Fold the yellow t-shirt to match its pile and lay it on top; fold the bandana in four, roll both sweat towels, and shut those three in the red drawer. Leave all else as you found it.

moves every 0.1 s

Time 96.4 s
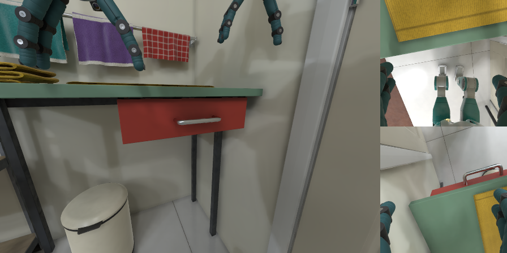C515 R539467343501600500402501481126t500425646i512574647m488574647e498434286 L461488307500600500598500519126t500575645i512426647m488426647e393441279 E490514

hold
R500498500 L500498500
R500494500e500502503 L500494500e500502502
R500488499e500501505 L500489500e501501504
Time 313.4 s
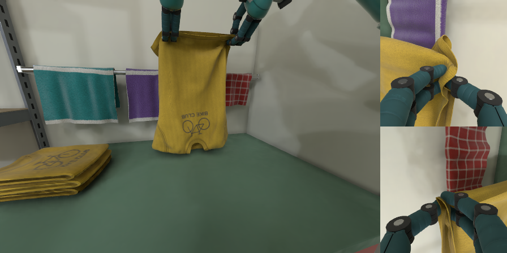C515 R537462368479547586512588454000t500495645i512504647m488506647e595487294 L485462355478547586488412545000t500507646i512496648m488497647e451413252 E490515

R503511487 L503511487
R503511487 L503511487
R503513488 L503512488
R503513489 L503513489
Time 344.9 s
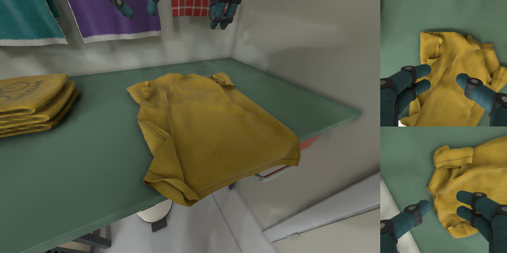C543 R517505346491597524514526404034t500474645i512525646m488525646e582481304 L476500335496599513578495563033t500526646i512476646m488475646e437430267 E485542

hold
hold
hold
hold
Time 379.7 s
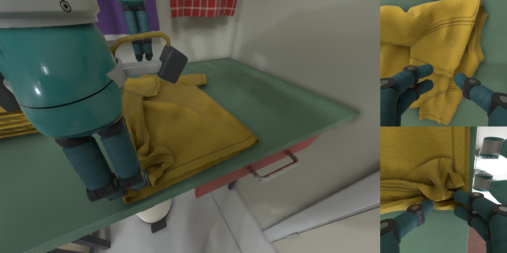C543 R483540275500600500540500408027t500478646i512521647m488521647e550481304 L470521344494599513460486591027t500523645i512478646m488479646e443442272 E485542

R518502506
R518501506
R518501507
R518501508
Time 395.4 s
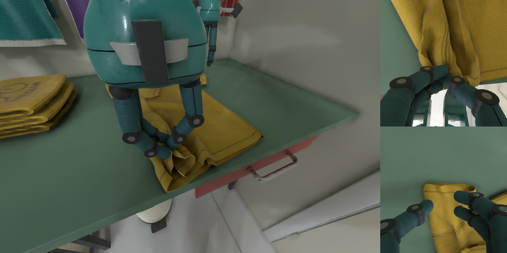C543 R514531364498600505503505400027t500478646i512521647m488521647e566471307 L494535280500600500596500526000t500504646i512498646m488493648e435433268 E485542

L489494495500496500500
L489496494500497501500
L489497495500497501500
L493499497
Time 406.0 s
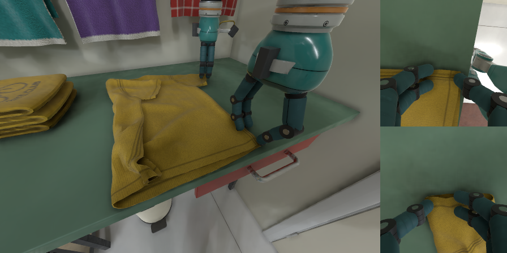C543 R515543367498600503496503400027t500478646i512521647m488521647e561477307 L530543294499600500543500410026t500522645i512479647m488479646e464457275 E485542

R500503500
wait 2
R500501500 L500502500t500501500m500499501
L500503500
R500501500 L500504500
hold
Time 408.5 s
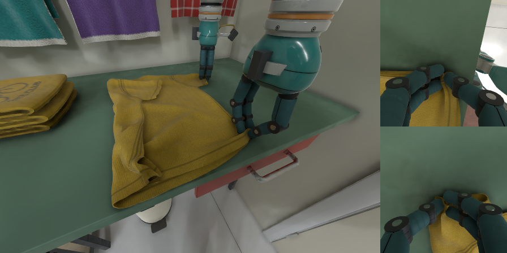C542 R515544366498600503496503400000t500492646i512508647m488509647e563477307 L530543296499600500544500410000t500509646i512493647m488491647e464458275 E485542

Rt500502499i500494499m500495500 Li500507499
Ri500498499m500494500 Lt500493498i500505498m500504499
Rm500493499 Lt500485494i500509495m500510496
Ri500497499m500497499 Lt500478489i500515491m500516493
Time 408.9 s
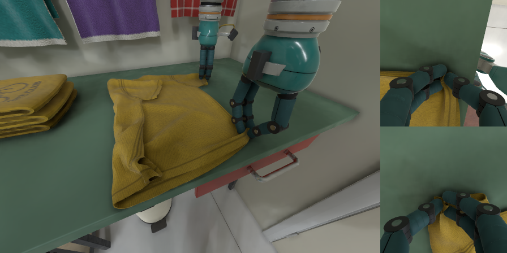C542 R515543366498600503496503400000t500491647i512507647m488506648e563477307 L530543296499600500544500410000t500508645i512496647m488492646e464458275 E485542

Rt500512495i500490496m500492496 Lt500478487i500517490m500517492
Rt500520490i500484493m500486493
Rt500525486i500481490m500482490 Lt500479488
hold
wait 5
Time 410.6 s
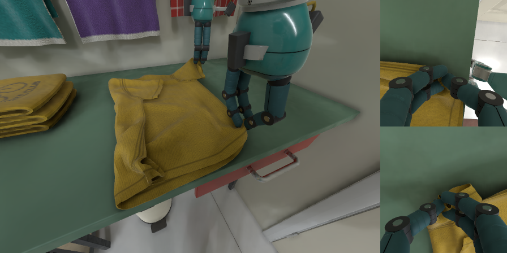C543 R509529363498600504508504400000t500493646i512505647m488505646e562470307 L526536294516599507543500410000t500506644i512497646m488494646e449451275 E485542

R483487493501495500500 L494497496502501496500
R484488493501495499500 L494498496501501496500
R484488493500495499500 L493498497501500496500
R483489492500494500500 L492498497502500495500
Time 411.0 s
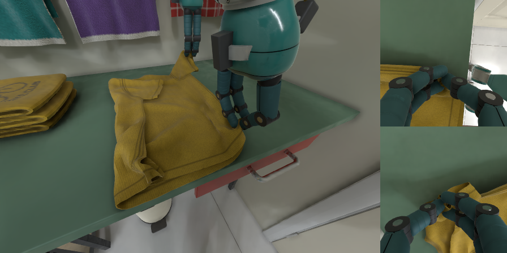C543 R502523360499600505515505401000t500493646i512505647m488505646e558467307 L523535292522597510542499409000t500505644i512497646m488494646e443450274 E485542

R481491491500494500500 L492499496503500495500
R481492491501494500500 L492500496503501494500
R481493491501493500500 L491500496503501493500i500507496
R481494491500493500500 L490501495503500493500
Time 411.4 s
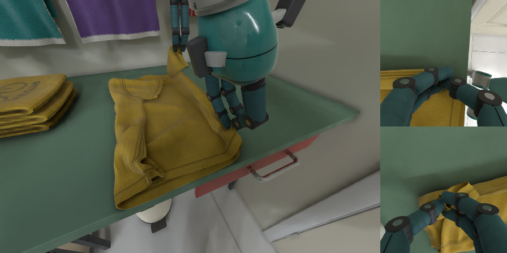C543 R493520356498600506525506403000t500493646i512505647m488505646e553465307 L520535291531594514541500409000t500504644i512504642m488493646e434450273 E485542

R480494491500493500500 L490500495503500493500
R480495491501493500500 L490500495503501493500
R481497491501492500500 L491501495503501493500e479504493
R480499491501492500500 L491501496503501493500e480504493
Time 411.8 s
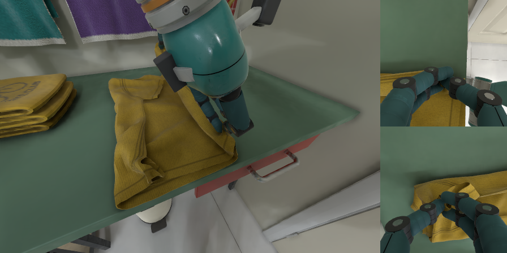C543 R485518352497600506536507407000t500493646i512505647m488505646e547464306 L516535288541589518541500409000t500504644i512504642m488493646e425452270 E485542

R480500491501493500500 L491501496503500493500
R481504490500493500500 L491502496503500494500
R481505491501493500500 L492502497503500494500
R482508491501494500500 L493503497502500495500
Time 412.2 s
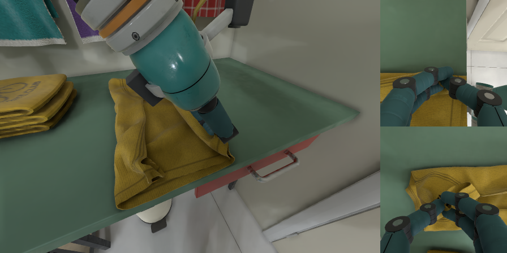C543 R476518348497600507546508411000t500494646i512505647m488505646e541465304 L512535287549584522540501408000t500504644i512504642m488493646e416456267 E485542

R482511491500494499500e485501495 L494504496501500495500
R482512491500494499500e485502495 L494504497502500495500
R483512492501493500500e487505495 L493504497502500495500
R484513491501493500500 L493504497503500495500
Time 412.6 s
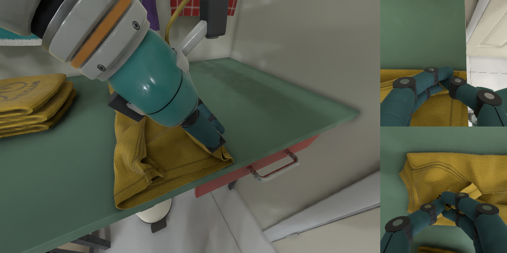C543 R468523344497600507554508416000t500494646i512505647m488505646e535466302 L510537285555580524540500408000t500504644i512504642m488493646e409462264 E485542

R485513492501493500500 L494504497503500495500
R485516492501493500500 L494506497502500495500
R485515493501494500500 L494505497502500495500
R486516492501494500500 L494505497502500496500
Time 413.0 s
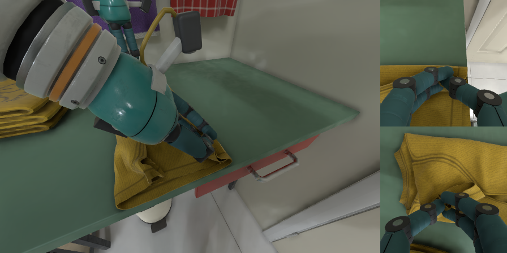C543 R462530340496600509562509422000t500494646i512505647m488505646e529469299 L507539284561574527540500408000t500503644i512504642m488493646e403469259 E485542

R488517493501493500500 L494505498502500495500
R490517494501493500500 L495505498502500495500
R494511497501496500500
hold
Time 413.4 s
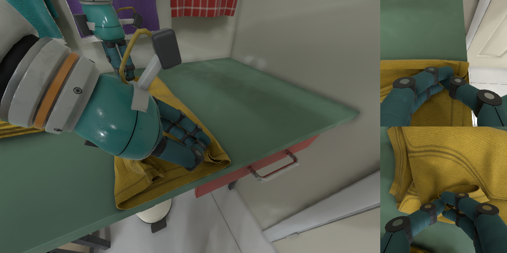C543 R458536338496599510569510428000t500494646i512505647m488505646e526473297 L505540283565570529540500408000t500503644i512504642m488493646e398474255 E485542

hold
L500501500
hold
hold
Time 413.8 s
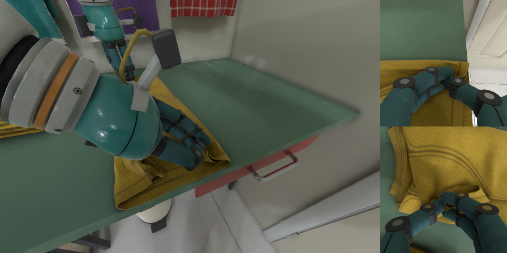C543 R458536338495599510569510428000t500494646i512505647m488505646e526473297 L505540283565570529540500408000t500503644i512504642m488493646e398474255 E485542

R507492504499503500500
R515484507499507500500
R520481510499508500500
R521484510499508500500
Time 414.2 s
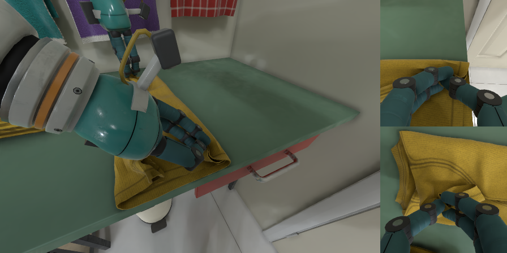C543 R463531340496600509563509423000t500494646i512505647m488505646e530470299 L505540283565570529540500408000t500503644i512504642m488493646e398474255 E485542

R522487511499509501500
R523490511499509501500
R524493512498509500500
R524494512498510500500e517494506
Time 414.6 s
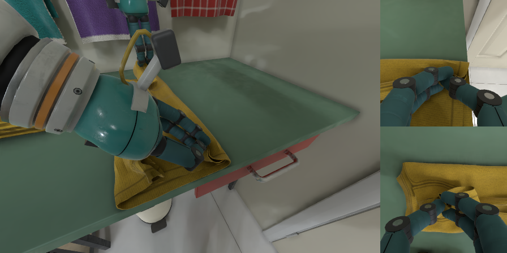C543 R473526345496600508552509415000t500494646i512505647m488505646e539468303 L505540283565570529540500408000t500503644i512504642m488493646e398474255 E485542

R524495512499511500500
R525496513499510500500
R525498513499510500500
R525500512499510501500
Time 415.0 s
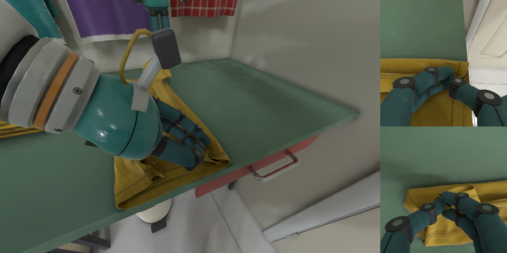C543 R484524351497600507538507408000t500494646i512505647m488505646e547467306 L505540283565570529540500408000t500503644i512504642m488493646e398474255 E485542

R525502512499510501500
R524505512499509500500
R523509511499509500500
R523511511499509500500
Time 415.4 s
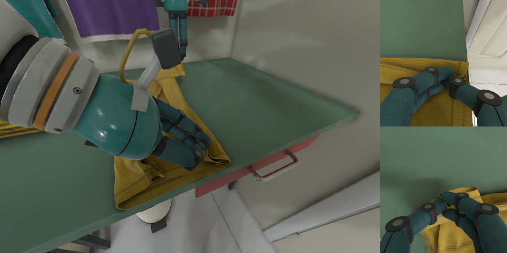C543 R494526356497600506524506403000t500494646i512505647m488505646e554469307 L505540283565570529540500408000t500503644i512504642m488493646e398474255 E485542

R522513510499508500500
R520514510500508500500
R512509506500505500500
hold
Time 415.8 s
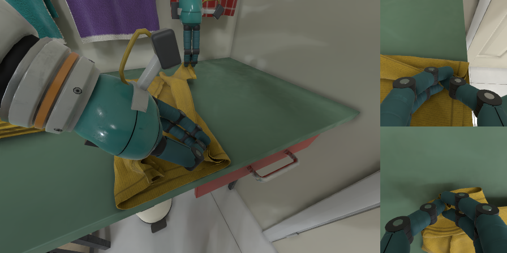C543 R502532360498600505513505401000t500494646i512505647m488505646e559472307 L505540283565570529540500408000t500503643i512504642m488493646e398474255 E485542

hold
hold
hold
R494495498500497500500
R488490495500494500500
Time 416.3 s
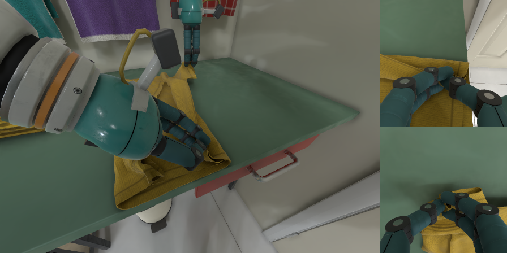C543 R501531360498600505515505401000t500494646i512505647m488505646e558471307 L505540283565570529540500408000t500503643i512504642m488493646e398474255 E485542

R485488493500493500500
R484491493500494499500
R483493493501493499500
R483494493501493500500
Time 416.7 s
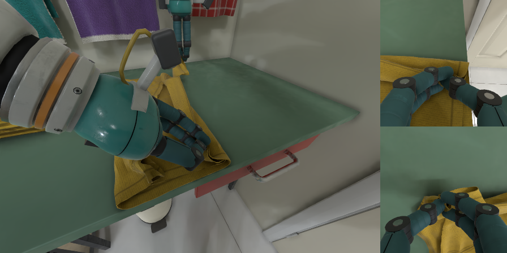C543 R495526357498600505525506403000t500494646i512505647m488505646e554469307 L505540283565570529540500408000t500503644i512504642m488493646e398474255 E485542

R483496491500492500500e490494499
R483497491500492500500e489494498
R483497492501492500500
R482498492501492500500
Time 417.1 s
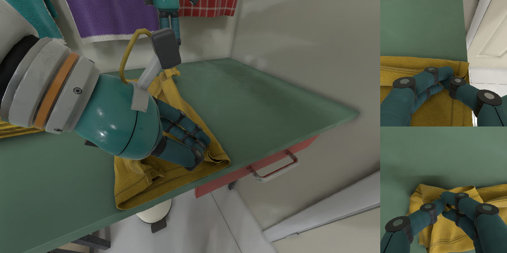C543 R487525353497600506537506407000t500494646i512504647m488505646e549467306 L505540283565570529540500408000t500503644i512504642m488493646e398474255 E485542

R483501491501492500500
R483502491501491500500
R484504492501491500500
R484508493501492500500
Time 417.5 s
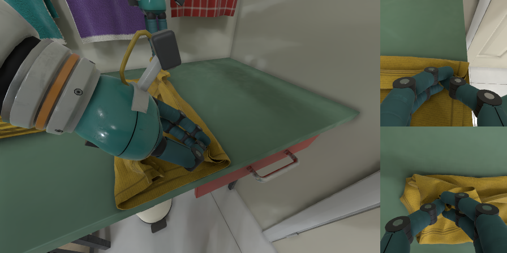C543 R479526349497600507549508413000t500494646i512504647m488505646e544468305 L505540283565570529540500408000t500503643i512504642m488493646e398474255 E485542

R485511493501493500500
R486513493501492500500
R488513494501492500500
R488514493502492500500
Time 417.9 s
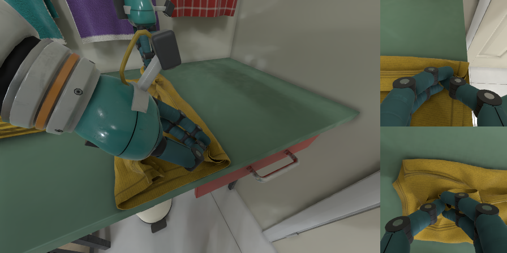C543 R473531346496600508558509419000t500494646i512504647m488505646e539471303 L505540283565570529540500408000t500503644i512504642m488493646e398474255 E485542

R490515494502492500500
R491515495501493500500
R495509497501496500500
R498503499501498500500
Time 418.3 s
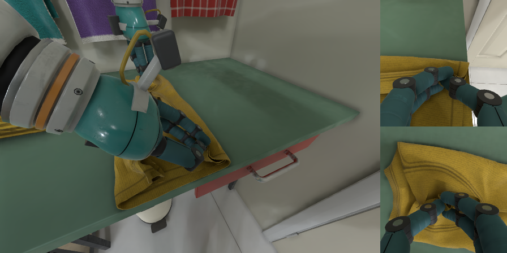C543 R470537344495599510566510426000t500494646i512504646m488505646e537474302 L505540283565570529540500408000t500503644i512504642m488493646e398474255 E485542

hold
hold
hold
R497499498502501493500
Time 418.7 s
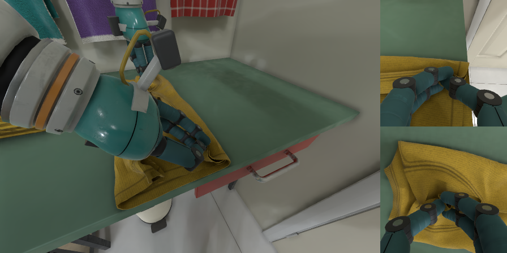C543 R470537344497599510566510426000t500494646i512504646m488505646e537474302 L505540283565570529540500408000t500503643i512504642m488493646e398474255 E485542

R494499497505502487500
R492498497507503485500
R493498497508503485500
R494498498507502487500
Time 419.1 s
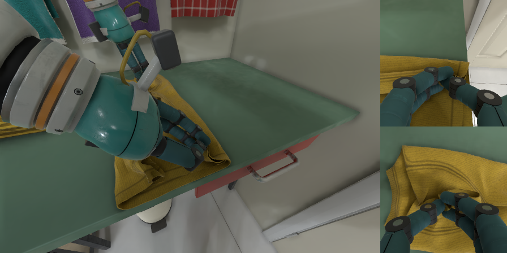C543 R467536343519596520565503424000t500494646i512504646m488505646e522471295 L505540283565570529540500408000t500503644i512504642m488493646e398474255 E485542

R494499499505501490500
R494499499504501491500
R497499498503501493500
hold
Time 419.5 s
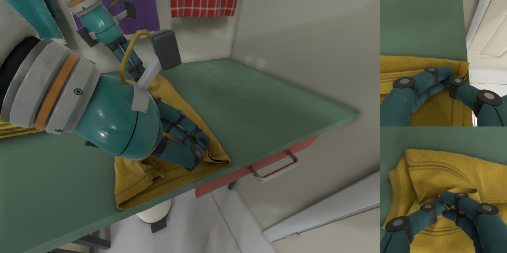C543 R466536342530592524564499423000t500494646i512504646m488505646e507472282 L505540283565570529540500408000t500503643i512504642m488493646e398474255 E485542

R501500500501500499500
R500500501
hold
hold
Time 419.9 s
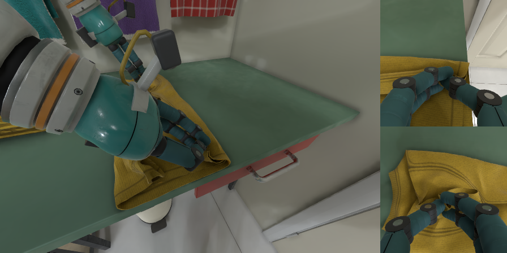C543 R466535342530592525564500423000t500494646i512504646m488505646e505472280 L505540283565570529540500408000t500503644i512504642m488493646e398474255 E485542

R500500500
hold
Rt500521488i500484492m500484492 Lt500483490m500515492
Rt500510493i500494496m500494496 Lt500493495i500498500m500507496
Rt500491499i500512500m500512500 Lt500509500i500483503m500494499
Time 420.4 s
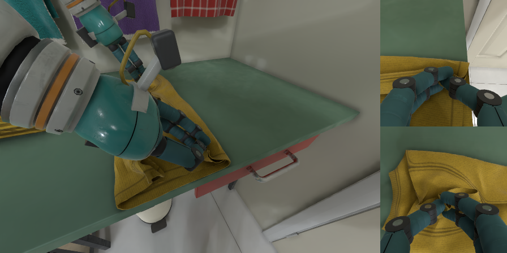C543 R466536342530592525564500423000t500494645i512504646m488505646e505472280 L505540283565570529540500408000t500503643i512503643m488493646e398474255 E485542

Rt500481500i500517500m500517500 Lt500516502i500477504m500486501
Rt500476501i500521501m500521501 Lt500520503i500480504m500484501
Rt500484501i500516501m500516501 Lt500515502i500484502m500489501
Rt500493500i500509500m500509500 Lt500507501i500492501m500495500
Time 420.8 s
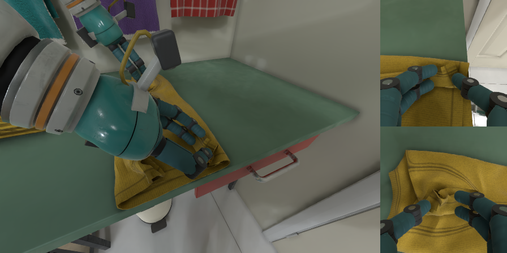C543 R466536342530592525564500423036t500472646i512524647m488525647e505472280 L505540283565570529540500408024t500522645i512482646m488479646e398474255 E485542

Rt500499500m500503500 Lm500499500
hold
hold
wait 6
R495493497500502502500 L496492498499500503500
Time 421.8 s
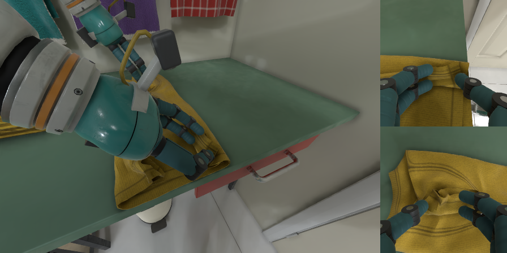C543 R466535342530592525564500423040t500471646i512528646m488528647e505472280 L505540283565570529540500408029t500524646i512478647m488478646e398474255 E485542

R491486495499503504500 L491484496497499506500e502468504
R494485496499504505500 L490483495495497507500e504464505
R500490496499506506500 L492488496493494508500
R505493498499507506500 L493491497491491508500
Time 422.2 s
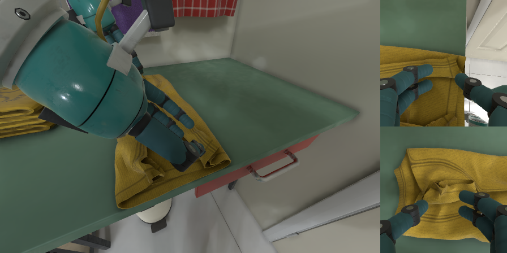C543 R464530340524595522558504418040t500471646i512528646m488528647e511469286 L501534281555579526547497412029t500524646i512478647m488478646e400461257 E485542

R507492499498507506500e526490521 L493491497490490508500
R508492498498507507500e525490519 L491491496490490509500
R509492498498507507500e527493518 L490490496490489509500
R510492498498507507500 L489490496490489509500
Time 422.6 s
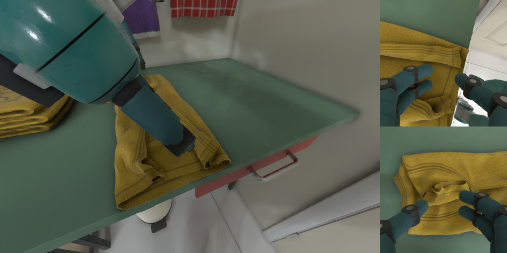C543 R467526340517597517548507413040t500471646i512528646m488528647e522465295 L496530279540589522561491422029t500524646i512478647m488478646e404451259 E485542

R511494498498507507500 L488491496490490509500
R512490498498507507500 L486489496491490509500
R514491498498507506500 L485489495491489509500
R514491497498507506500 L485489494490489509500
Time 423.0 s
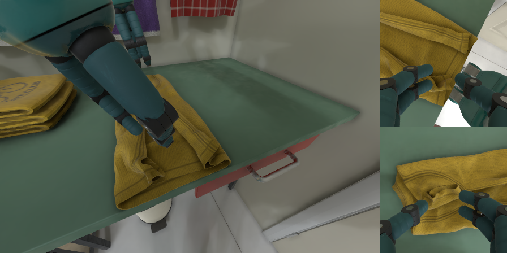C543 R472522339509599514537509408040t500471646i512528646m488528647e535464302 L489526277525596514575490434029t500524646i512478647m488478646e406443259 E485542

R513491497498506506500 L486489495490490508500
R509495499499504504500 L491493497494494505500
R503499500
hold
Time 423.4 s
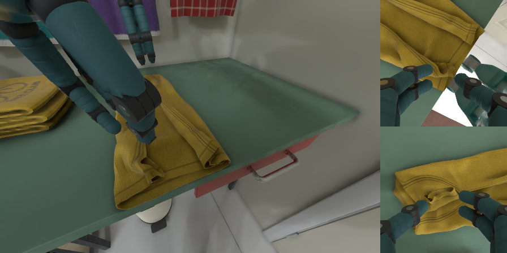C543 R475520338504599512532510406040t500471646i512528646m488528647e542463304 L486523275519598508580490441029t500524646i512478647m488478646e407439258 E485542

hold
hold
hold
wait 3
R503507506499495501500t500505500i500495500m500495500 L498500498499494501500
